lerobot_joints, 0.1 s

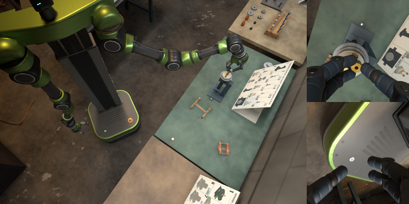R joints 101 -5 30 40 -41 95, 100 -253 403, -4 54 -84, -72 57 40, 29, tips 0 -24 145, 12 23 147, -12 23 146. L joints 66 53 68 10 -81 167, 387 857 1039, 0 0 -100, 63 77 0, 5, tips 0 12 146, 12 -10 147, -12 -10 147. Torso joints 580. Base. Camera 788 141 2042, -37 15 -92, 41 91 -2
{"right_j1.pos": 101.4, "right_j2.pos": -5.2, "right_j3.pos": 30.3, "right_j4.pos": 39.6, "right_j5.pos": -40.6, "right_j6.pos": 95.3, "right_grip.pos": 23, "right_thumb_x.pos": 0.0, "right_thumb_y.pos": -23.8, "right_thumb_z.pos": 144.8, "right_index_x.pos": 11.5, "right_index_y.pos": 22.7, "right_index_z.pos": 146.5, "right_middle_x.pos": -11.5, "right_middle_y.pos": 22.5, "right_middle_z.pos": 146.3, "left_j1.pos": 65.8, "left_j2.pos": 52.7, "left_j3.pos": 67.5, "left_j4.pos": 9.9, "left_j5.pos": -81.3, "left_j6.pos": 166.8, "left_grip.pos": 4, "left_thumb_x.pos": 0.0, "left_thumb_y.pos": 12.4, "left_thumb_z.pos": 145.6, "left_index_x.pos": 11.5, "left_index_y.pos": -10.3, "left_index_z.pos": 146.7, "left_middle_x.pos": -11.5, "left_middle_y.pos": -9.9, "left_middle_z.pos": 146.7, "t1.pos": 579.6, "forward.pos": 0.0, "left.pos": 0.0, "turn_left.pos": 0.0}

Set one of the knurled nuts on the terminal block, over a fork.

{"right_j1.pos": 101.4, "right_j2.pos": -5.2, "right_j3.pos": 30.3, "right_j4.pos": 39.6, "right_j5.pos": -40.6, "right_j6.pos": 95.3, "right_grip.pos": 23, "right_thumb_x.pos": 0.0, "right_thumb_y.pos": -23.9, "right_thumb_z.pos": 144.8, "right_index_x.pos": 11.5, "right_index_y.pos": 22.8, "right_index_z.pos": 146.5, "right_middle_x.pos": -11.5, "right_middle_y.pos": 22.6, "right_middle_z.pos": 146.2, "left_j1.pos": 65.7, "left_j2.pos": 52.5, "left_j3.pos": 68.1, "left_j4.pos": 9.8, "left_j5.pos": -81.6, "left_j6.pos": 166.9, "left_grip.pos": 0, "left_thumb_x.pos": 0.0, "left_thumb_y.pos": 7.7, "left_thumb_z.pos": 144.1, "left_index_x.pos": 11.5, "left_index_y.pos": -5.7, "left_index_z.pos": 144.9, "left_middle_x.pos": -11.5, "left_middle_y.pos": -5.3, "left_middle_z.pos": 144.9, "t1.pos": 579.6, "forward.pos": 0.0, "left.pos": 0.2, "turn_left.pos": 0.0}
